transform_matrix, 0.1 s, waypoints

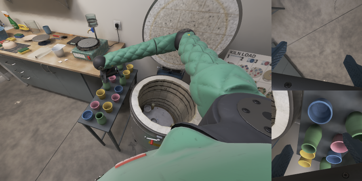R 733 -192 689, 17 -35 -92, 34 90 -28, 96. L 592 693 1052, 0 0 -100, 0 100 0, 110. Base. Head -30 50. Camera 129 -34 1267, 55 -32 -77, -50 -87 1
right matrix: -0.926 0.336 0.171 0.733 0.262 0.899 -0.351 -0.192 -0.272 -0.281 -0.921 0.689; gripper: 0.096
left matrix: -1.000 -0.001 -0.002 0.592 -0.001 1.000 -0.001 0.693 0.002 -0.001 -1.000 1.052; gripper: 0.110
base: 0.000 0.000 0.000
head: -0.524 0.873

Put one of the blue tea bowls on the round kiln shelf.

right matrix: -0.888 0.451 0.092 0.732 0.408 0.864 -0.295 -0.194 -0.213 -0.225 -0.951 0.683
left matrix: -1.000 -0.001 -0.001 0.592 -0.001 1.000 0.000 0.694 0.001 0.000 -1.000 1.052
base: 0.000 0.000 0.001
head: -0.513 0.871
